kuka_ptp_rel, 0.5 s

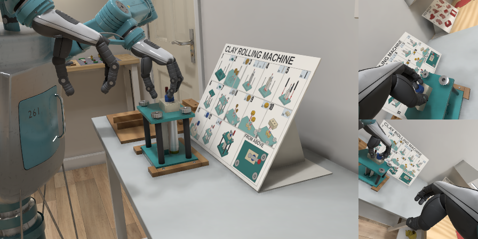R joints 97 72 -39 126 91 -97 37, 444 -299 263, 1 0 -100, 97 26 1, 47, tips 15 15 124, 24 78 125, 6 78 125. L joints 124 13 -92 108 70 -89 94, 511 -15 181, 3 0 -100, -100 2 -3, 24, tips 15 -26 124, 24 -68 125, 6 -63 121. Torso joints 181. Base. Camera 730 -923 393, -19 94 -29, 98 17 -8

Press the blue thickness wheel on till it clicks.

R: PTP_REL {A1 0.08, A2 0.05, A3 0.07, A4 0.14, A5 0.10, A6 -0.06, A7 0.11}
R: GRIP(47.3)
L: PTP_REL {A1 2.12, A2 0.19, A3 2.58, A4 -1.30, A5 2.87, A6 -1.70, A7 -2.19}
L: GRIP(33.1)
L: SET_middle({middle_x 0.9, middle_y -7.6, middle_z 3.2})
